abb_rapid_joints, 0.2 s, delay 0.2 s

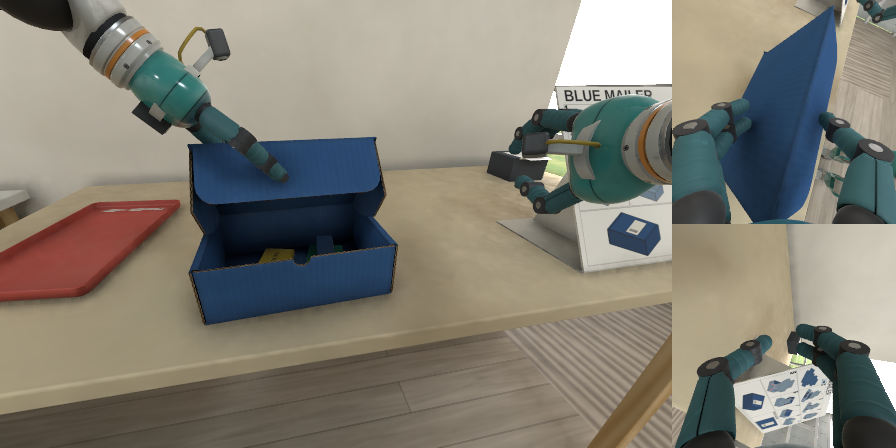R joints 36 76 -47 137 -6 -78 92, 493 -322 975, 92 -20 -34, 33 -7 94, 26, tips 0 -22 145, 12 21 147, -12 21 146. L joints 88 51 -76 86 -66 45 -116, 554 8 973, 14 -68 -72, -94 -32 13, 76, tips 0 48 145, 12 -46 147, -12 -45 147. Torso joints 476. Base. Head -11 26. Camera 198 -17 1061, 88 -17 -44, -19 -98 0
T_ROB_R: MoveAbsJ [35.6,75.8,-47.1,137.0,-5.7,-77.8,92.4], vmax, fine, tool0;
T_ROB_R: g_MoveTo 26.0;
T_ROB_R: Set_thumb [0.0,-22.0,145.2];
T_ROB_R: Set_index [11.5,21.2,146.9];
T_ROB_R: Set_middle [-11.5,21.0,146.2];
T_ROB_L: MoveAbsJ [87.7,50.6,-76.1,85.8,-65.7,44.9,-116.2], vmax, fine, tool0;
T_ROB_L: g_MoveTo 76.3;
T_ROB_L: Set_thumb [0.0,47.9,145.3];
T_ROB_L: Set_index [11.5,-45.7,146.8];
T_ROB_L: Set_middle [-11.5,-45.4,146.6];
Set_torso [476.5];
Set_base [0.0,0.0,0.0];
Set_head [-11.0,26.0];

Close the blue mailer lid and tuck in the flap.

T_ROB_R: MoveAbsJ [35.6,75.9,-47.0,137.1,-5.5,-77.7,92.4], vmax, fine, tool0;
T_ROB_R: g_MoveTo 26.2;
T_ROB_R: Set_thumb [0.0,-22.3,145.3];
T_ROB_R: Set_index [11.5,21.1,146.9];
T_ROB_R: Set_middle [-11.5,21.4,146.3];
T_ROB_L: MoveAbsJ [94.4,53.2,-91.2,101.4,-97.5,30.9,-90.8], vmax, fine, tool0;
T_ROB_L: g_MoveTo 74.6;
T_ROB_L: Set_thumb [0.0,46.0,145.3];
T_ROB_L: Set_index [11.5,-45.9,146.8];
T_ROB_L: Set_middle [-11.5,-45.6,146.6];
Set_base [0.1,0.0,0.0];
